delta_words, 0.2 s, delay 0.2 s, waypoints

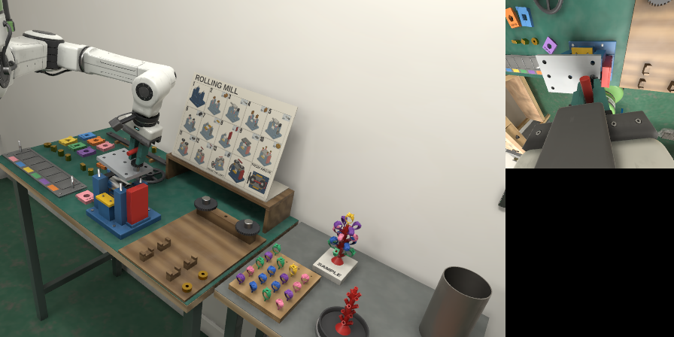R -264 520 1004, -20 97 15, 85 25 -46, 17. Base. Camera 741, 6 46 89, 99 -12 0

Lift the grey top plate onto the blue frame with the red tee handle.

R left 9 down 1 near 12 tipaway 1 tipleft 1 close 17 B500500500
